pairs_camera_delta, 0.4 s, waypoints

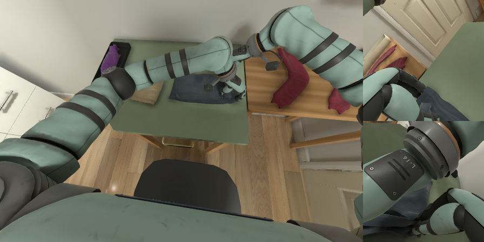R 172 -186 476, 2 34 94, -97 -21 10, 0, tips 12 33 106, 17 43 106, 3 41 106. L 192 -92 481, 4 34 94, -97 -21 12, 29, tips 12 -17 105, 17 -59 105, 4 -59 105. Base. Camera 1203, -4 -33 -94

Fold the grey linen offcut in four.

R: position x=+1 y=+0 z=+1 thumb thumb_x=+2 thumb_y=+20 thumb_z=-7 index index_x=+0 index_y=-12 index_z=-5 middle middle_x=+1 middle_y=-5 middle_z=-2 | L: position x=-4 y=+1 z=+2 rotation rx=-0.1 ry=+0.1 rz=-0.1 grip=-16 thumb thumb_x=+1 thumb_y=-9 thumb_z=-1 index index_x=+0 index_y=+8 index_z=+0 middle middle_x=+0 middle_y=+8 middle_z=+0 | base forward=+0 left=+0 turn_left=+0.0
